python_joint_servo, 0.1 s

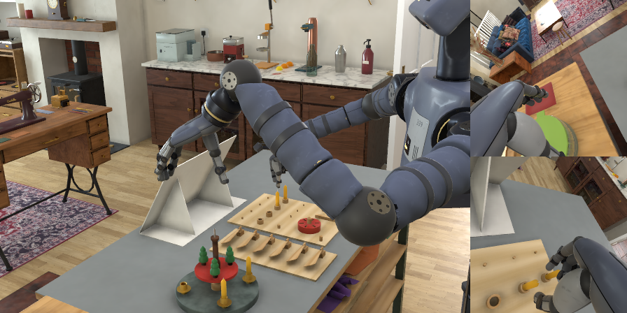R joints -2 71 -18 79 34 -63 92, 403 -674 123, 0 1 -100, 19 -98 -1, 23, tips 15 20 124, 15 73 125, 6 43 74, -10 41 66, -22 39 60. L joints 80 41 -46 91 68 -93 19, 610 225 521, 0 0 -100, -94 34 0, 96, tips 15 12 123, 21 -106 124, 4 -106 125, -13 -107 122, -28 -104 102. Torso joints 907. Base. Camera 511 1235 930, 2 -94 -35, -100 -1 -3
right.servo_j([-0.029, 1.235, -0.317, 1.385, 0.585, -1.100, 1.599])
right.gripper.move(0.023)
right.move_thumb(0.015, 0.020, 0.124)
right.move_index(0.015, 0.073, 0.125)
right.move_middle(0.006, 0.043, 0.074)
right.move_ring(-0.010, 0.041, 0.066)
right.move_little(-0.022, 0.039, 0.060)
left.servo_j([1.404, 0.722, -0.796, 1.589, 1.181, -1.625, 0.328])
left.gripper.move(0.096)
left.move_thumb(0.015, 0.012, 0.123)
left.move_index(0.021, -0.106, 0.124)
left.move_middle(0.004, -0.106, 0.125)
left.move_ring(-0.013, -0.107, 0.122)
left.move_little(-0.028, -0.104, 0.102)
torso.move(0.907)
base.move(0.000, 0.000, 0.000)

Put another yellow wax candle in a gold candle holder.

right.servo_j([-0.011, 1.204, -0.331, 1.334, 0.554, -1.078, 1.585])
right.move_thumb(0.016, 0.021, 0.124)
right.move_middle(0.006, 0.044, 0.074)
right.move_little(-0.021, 0.039, 0.060)
left.servo_j([1.404, 0.722, -0.796, 1.588, 1.181, -1.625, 0.327])
